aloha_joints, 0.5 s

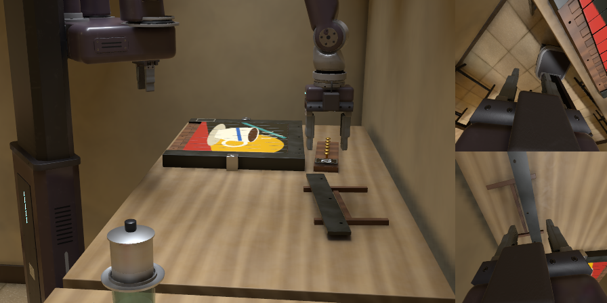R joints 52 52 16 93 0 18 73, 307 -510 147, 0 0 -100, -82 57 0, 61. L joints 32 25 47 109 9 -1 -41, 279 326 160, 0 1 -100, 0 -100 -1, 50. Torso joints 891. Base. Camera -511 -1395 456, 52 81 -26, 84 -54 0
[0.557, 0.437, 0.824, 1.899, 0.153, -0.024, -0.708, 0.53, 0.912, 0.915, 0.283, 1.624, -0.005, 0.316, 1.273, 0.65, 0.891, 0.000, 0.000, 0.000]

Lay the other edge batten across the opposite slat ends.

[0.556, 0.441, 0.818, 1.906, 0.157, -0.028, -0.712, 0.53, 0.913, 0.915, 0.284, 1.625, -0.001, 0.315, 1.268, 0.65, 0.891, -0.004, -0.003, 0.016]
